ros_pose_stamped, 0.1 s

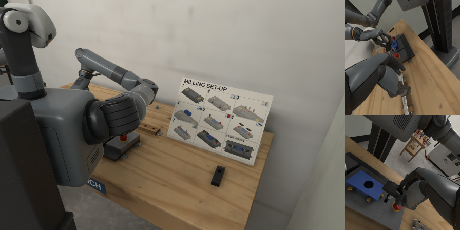R 453 99 143, 0 0 -100, -92 40 0, 27, tips 17 25 124, 25 68 125, 6 68 124, -14 43 56. L 501 360 139, 1 0 -100, 26 96 0, 47, tips 17 -15 124, 26 -78 125, 6 -78 125, -13 -40 66. Base. Camera -446 -421 637, 87 9 -49, 11 -99 2
right_pose: {position: {x: 0.4529, y: 0.0994, z: 0.1431}, orientation: {x: 0.548, y: -0.837, z: 0.002, w: 0.001}}
right_gripper: {position: 0.0267}
right_thumb: {thumb_x: 0.0175, thumb_y: 0.0249, thumb_z: 0.1237}
right_index: {index_x: 0.0254, index_y: 0.0681, index_z: 0.1248}
right_middle: {middle_x: 0.0056, middle_y: 0.0682, middle_z: 0.1243}
right_ring: {ring_x: -0.0136, ring_y: 0.0430, ring_z: 0.0563}
left_pose: {position: {x: 0.5015, y: 0.3595, z: 0.1394}, orientation: {x: 0.132, y: 0.991, z: -0.001, w: 0.004}}
left_gripper: {position: 0.0467}
left_thumb: {thumb_x: 0.0171, thumb_y: -0.0151, thumb_z: 0.1237}
left_index: {index_x: 0.0264, index_y: -0.0784, index_z: 0.1246}
left_middle: {middle_x: 0.0056, middle_y: -0.0783, middle_z: 0.1250}
left_ring: {ring_x: -0.0131, ring_y: -0.0398, ring_z: 0.0662}
base: {forward: 0.0000, left: 0.0000, turn_left: 0.000}

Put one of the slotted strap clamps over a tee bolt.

right_pose: {position: {x: 0.4530, y: 0.0986, z: 0.1330}, orientation: {x: 0.548, y: -0.837, z: 0.002, w: 0.000}}
right_gripper: {position: 0.0120}
right_thumb: {thumb_x: 0.0190, thumb_y: 0.0443, thumb_z: 0.1185}
right_index: {index_x: 0.0245, index_y: 0.0579, index_z: 0.1223}
right_middle: {middle_x: 0.0056, middle_y: 0.0593, middle_z: 0.1212}
right_ring: {ring_x: -0.0135, ring_y: 0.0430, ring_z: 0.0562}
left_pose: {position: {x: 0.5012, y: 0.3596, z: 0.1395}, orientation: {x: 0.132, y: 0.991, z: -0.001, w: 0.005}}
left_gripper: {position: 0.0466}
left_thumb: {thumb_x: 0.0171, thumb_y: -0.0148, thumb_z: 0.1237}
left_index: {index_x: 0.0265, index_y: -0.0781, index_z: 0.1246}
left_ring: {ring_x: -0.0132, ring_y: -0.0399, ring_z: 0.0659}
base: {forward: 0.0001, left: 0.0000, turn_left: 0.000}
